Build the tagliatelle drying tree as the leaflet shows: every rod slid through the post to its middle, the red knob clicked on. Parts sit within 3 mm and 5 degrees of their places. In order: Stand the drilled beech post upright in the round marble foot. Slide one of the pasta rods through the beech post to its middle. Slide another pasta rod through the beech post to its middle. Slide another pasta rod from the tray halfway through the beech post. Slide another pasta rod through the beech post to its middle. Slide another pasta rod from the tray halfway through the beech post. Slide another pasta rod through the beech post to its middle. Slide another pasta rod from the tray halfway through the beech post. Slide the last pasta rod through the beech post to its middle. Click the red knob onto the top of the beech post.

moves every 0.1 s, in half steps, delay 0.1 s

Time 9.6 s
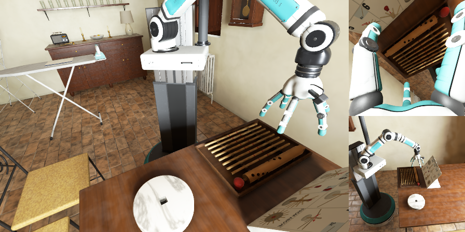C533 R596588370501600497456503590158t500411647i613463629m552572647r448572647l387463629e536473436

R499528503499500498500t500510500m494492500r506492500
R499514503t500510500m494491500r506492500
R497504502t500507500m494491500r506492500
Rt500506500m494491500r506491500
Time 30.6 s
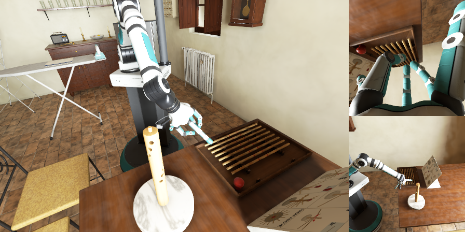C533 R517610393547586518550457575016t500484647i613463629m509513646r490513646l387464630e455498459

R529510522475452516500
R529512522475450516500
R529514522476450518500
R530514521478450517500
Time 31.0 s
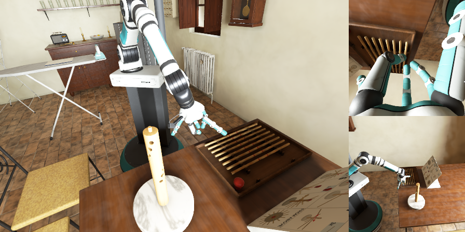C533 R523614397529595515522478595016t500484647i613463629m509513646r490513646l387464630e463499462

R529514519477450515500
R528514520477450515500
R528512520479452516500
R526512519484456515500
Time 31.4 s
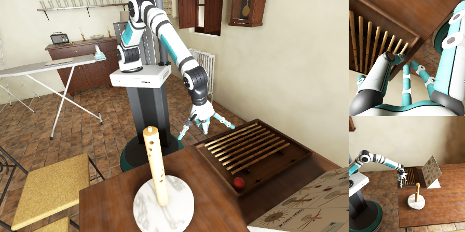C533 R529617401513599507487495599016t500484647i613463629m509513646r490513646l388464630e470500466

R523516514484462513500
R518524512488468510500
R512530511491476508500
R507536507493486504500
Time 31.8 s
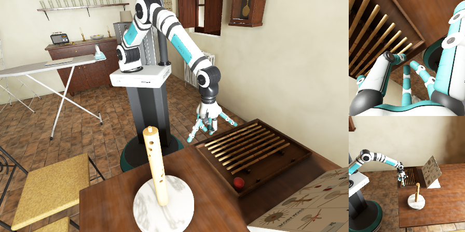C533 R534622403503600499461502592016t500484647i613463629m509513646r490513646l387464630e476504468

R503536505497492502500
R499532503
R498524501
R498510501
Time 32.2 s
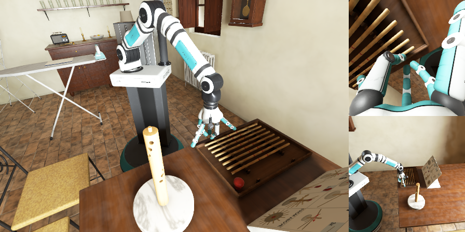C533 R535630404501600497456503590016t500484647i613463629m509513646r490513646l388464630e478507466

hold
hold
hold
hold
R499510503499500498500
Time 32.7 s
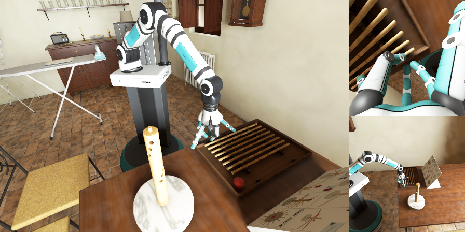C533 R535631404501600497456503590016t500484647i613463629m509513646r490513646l387464630e478507466

R501522502
R500524500
R502520499
R500518500
